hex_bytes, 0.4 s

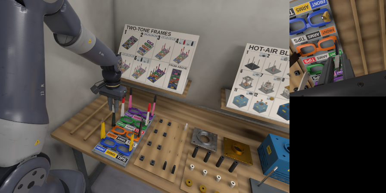R -111 440 549, 0 100 0, -92 0 39, 18. Camera 568, 4 55 83, 100 -8 0

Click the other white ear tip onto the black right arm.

805806778800800800CDB
